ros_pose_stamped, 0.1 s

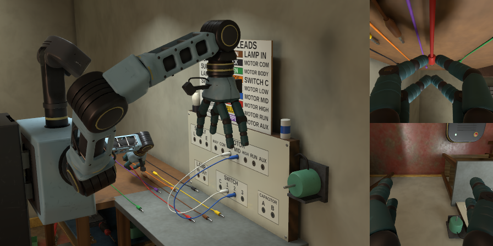R 318 -425 442, 0 1 -100, 0 100 1, 112, tips 19 -66 131, 19 66 131, -19 66 131, -19 -66 131. L 518 669 68, 1 77 -64, -100 1 0, 8, tips 19 13 130, 19 -12 130, -19 -7 130, -19 6 130. Base. Camera -239 -1320 691, 45 87 -20, 88 -47 -3
right_pose: {position: {x: 0.3185, y: -0.4247, z: 0.4420}, orientation: {x: 0.000, y: -1.000, z: -0.003, w: 0.000}}
right_gripper: {position: 0.1117}
right_thumb: {thumb_x: 0.0186, thumb_y: -0.0659, thumb_z: 0.1311}
right_index: {index_x: 0.0186, index_y: 0.0657, index_z: 0.1312}
right_middle: {middle_x: -0.0186, middle_y: 0.0657, middle_z: 0.1312}
right_ring: {ring_x: -0.0186, ring_y: -0.0657, ring_z: 0.1312}
left_pose: {position: {x: 0.5179, y: 0.6693, z: 0.0684}, orientation: {x: -0.638, y: 0.642, z: 0.298, w: 0.302}}
left_gripper: {position: 0.0083}
left_thumb: {thumb_x: 0.0189, thumb_y: 0.0127, thumb_z: 0.1302}
left_index: {index_x: 0.0186, index_y: -0.0118, index_z: 0.1298}
left_middle: {middle_x: -0.0186, middle_y: -0.0065, middle_z: 0.1301}
left_ring: {ring_x: -0.0186, ring_y: 0.0061, ring_z: 0.1302}
base: {forward: 0.0000, left: 0.0000, turn_left: 0.000}

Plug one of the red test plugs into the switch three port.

right_pose: {position: {x: 0.3199, y: -0.4208, z: 0.4429}, orientation: {x: 0.000, y: -1.000, z: -0.002, w: 0.001}}
left_pose: {position: {x: 0.5185, y: 0.6718, z: 0.0656}, orientation: {x: -0.639, y: 0.642, z: 0.298, w: 0.301}}
left_gripper: {position: 0.0000}
left_thumb: {thumb_x: 0.0189, thumb_y: 0.0099, thumb_z: 0.1292}
left_index: {index_x: 0.0196, index_y: -0.0068, index_z: 0.1287}
left_middle: {middle_x: -0.0186, middle_y: -0.0019, middle_z: 0.1280}
left_ring: {ring_x: -0.0186, ring_y: 0.0014, ring_z: 0.1280}
base: {forward: 0.0096, left: 0.0339, turn_left: 0.000}
